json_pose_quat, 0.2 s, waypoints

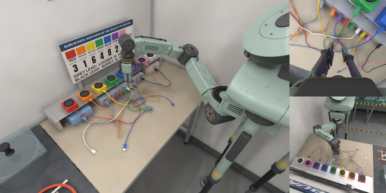R 716 126 1003, 1 0 -100, 53 -85 1, 24. Base. Camera 150 638 1582, 49 -56 -67, -76 -66 -1
{"arm": {"position": [0.716, 0.126, 1.003], "rotation": [0.002, 0.962, 0.274, 0.003], "gripper": 0.024}, "base": [0.000, 0.000, 0.000]}

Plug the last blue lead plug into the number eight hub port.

{"arm": {"position": [0.691, 0.152, 1.000], "rotation": [0.003, 0.937, 0.349, 0.000], "gripper": 0.031}}
